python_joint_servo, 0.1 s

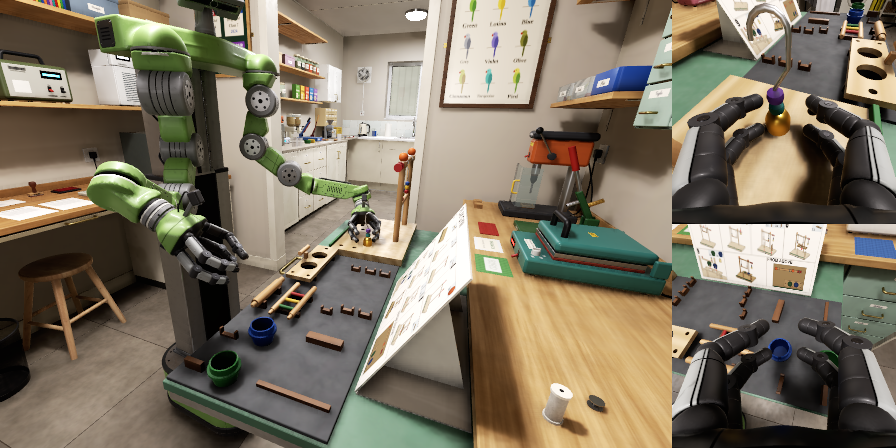R joints 54 -23 53 87 90 -114 67, 471 -401 186, 77 28 -57, 34 -94 0, 30, tips 18 -23 147, 18 23 146, -18 22 146, -18 -22 147. L joints 30 -14 54 41 101 -108 22, 526 190 60, 43 -81 -40, -89 -45 -4, 44, tips 19 30 146, 18 -30 146, -18 -30 146, -18 31 147. Torso joints 671. Base. Camera 880 -791 462, -41 85 -33, 90 44 3
right.servo_j([0.949, -0.410, 0.919, 1.516, 1.566, -1.987, 1.178])
right.gripper.move(0.030)
right.move_thumb(0.018, -0.023, 0.147)
right.move_index(0.018, 0.023, 0.146)
right.move_middle(-0.018, 0.022, 0.146)
right.move_ring(-0.018, -0.022, 0.147)
left.servo_j([0.528, -0.242, 0.943, 0.710, 1.761, -1.878, 0.386])
left.gripper.move(0.044)
left.move_thumb(0.019, 0.030, 0.146)
left.move_index(0.018, -0.030, 0.146)
left.move_middle(-0.018, -0.030, 0.146)
left.move_ring(-0.018, 0.031, 0.147)
torso.move(0.671)
base.move(0.000, 0.000, 0.000)

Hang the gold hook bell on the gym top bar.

right.servo_j([0.915, -0.419, 0.932, 1.518, 1.558, -2.008, 1.198])
right.gripper.move(0.035)
right.move_thumb(0.018, -0.026, 0.147)
right.move_index(0.018, 0.026, 0.146)
right.move_middle(-0.018, 0.026, 0.146)
right.move_ring(-0.018, -0.026, 0.147)
left.servo_j([0.537, -0.243, 0.949, 0.709, 1.766, -1.892, 0.392])
left.gripper.move(0.055)
left.move_thumb(0.019, 0.038, 0.146)
left.move_index(0.018, -0.038, 0.146)
left.move_middle(-0.018, -0.038, 0.146)
left.move_ring(-0.018, 0.038, 0.147)
